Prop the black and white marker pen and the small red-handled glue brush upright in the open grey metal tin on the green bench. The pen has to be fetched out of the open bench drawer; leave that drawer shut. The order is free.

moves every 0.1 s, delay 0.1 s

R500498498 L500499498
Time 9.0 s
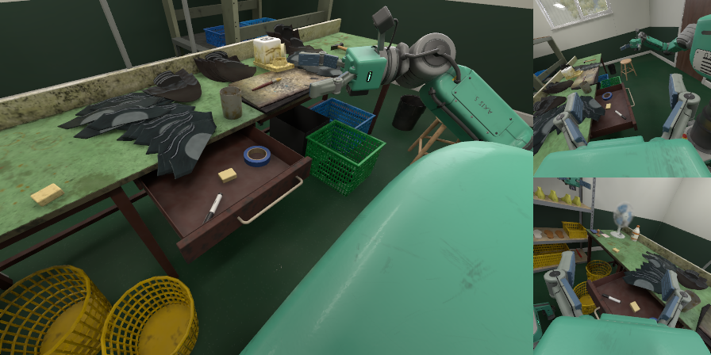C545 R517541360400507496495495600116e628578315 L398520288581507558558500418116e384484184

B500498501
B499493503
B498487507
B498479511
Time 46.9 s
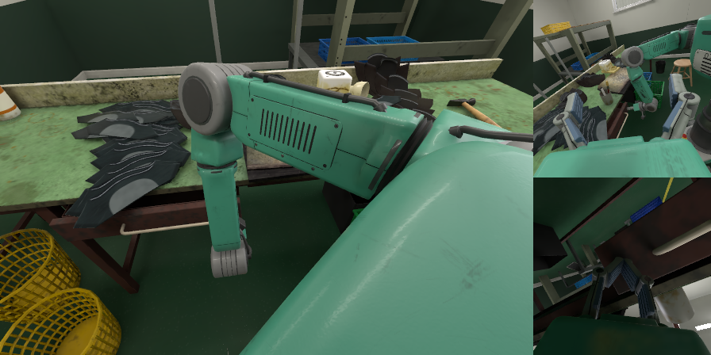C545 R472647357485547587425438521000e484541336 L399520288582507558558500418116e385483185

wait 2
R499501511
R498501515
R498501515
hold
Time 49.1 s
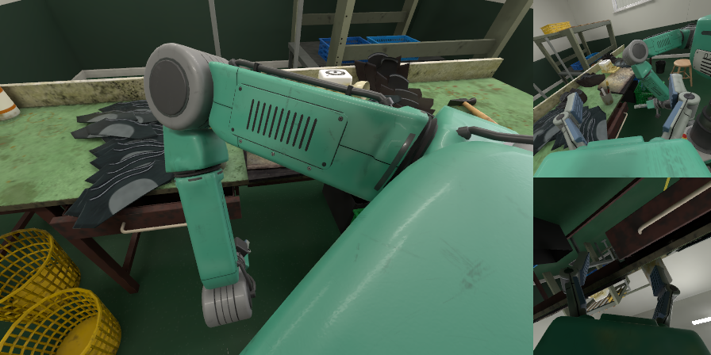C545 R477632330485547587425438521090e478534326 L399520288582507558558500418116e385483184

hold
hold
hold
hold
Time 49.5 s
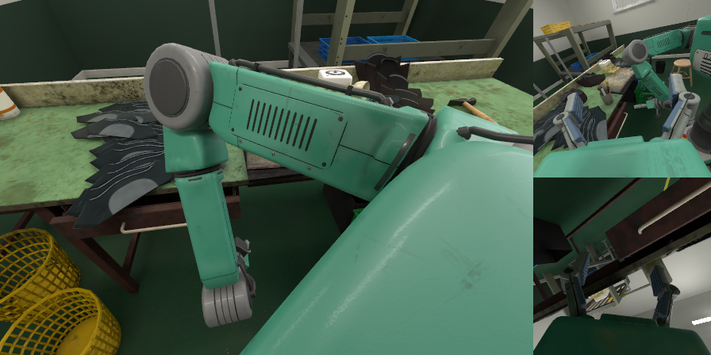C545 R477633330485547587425438521090e478534326 L399520288582507558558500418116e385483184

done
